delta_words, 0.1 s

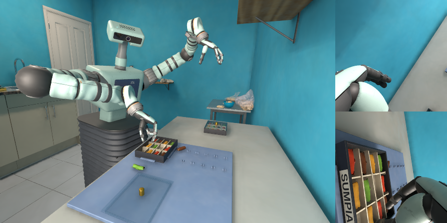R -72 260 597, 0 89 -46, 100 0 1, 11, tips 13 23 105, 13 56 106, 5 36 62. L 209 -49 846, 0 100 0, -82 0 57, 81, tips 13 10 103, 18 -89 104, 3 -90 105. Camera 329, 0 24 97, 100 -2 0

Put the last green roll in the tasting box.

R right 1 near 13 tipaway 6 ccw 7 open 1t500499500i500500500m500500500 L right 0 tipaway 0
